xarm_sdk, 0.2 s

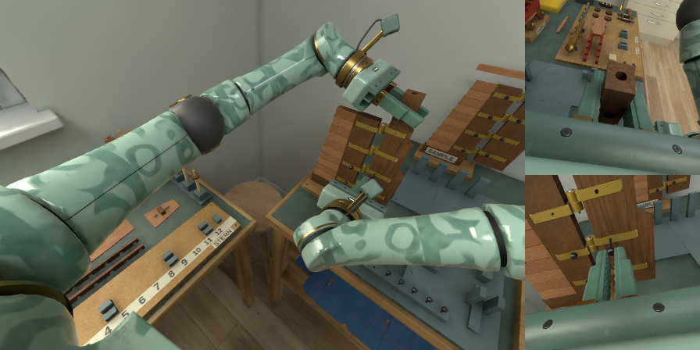R 579 -5 122, 96 -21 -16, -21 -98 -1, 7. L 619 -30 276, -20 -93 -32, -98 21 0, 22. Base. Camera 183 39 483, 61 34 -71, 48 -88 0
right.set_servo_cartesian([579.0, -4.7, 122.3, -177.6, -80.5, -14.6])
right.set_gripper_position(54)
left.set_servo_cartesian([618.5, -30.2, 276.2, 179.6, -71.5, -101.9])
left.set_gripper_position(170)
base.move(0.0, 0.0, 0.0)

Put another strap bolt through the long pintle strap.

right.set_servo_cartesian([582.0, -5.0, 123.0, -177.7, -80.4, -14.5])
right.set_gripper_position(0)
left.set_servo_cartesian([618.0, -29.8, 276.7, 179.0, -71.5, -101.2])
left.set_gripper_position(153)
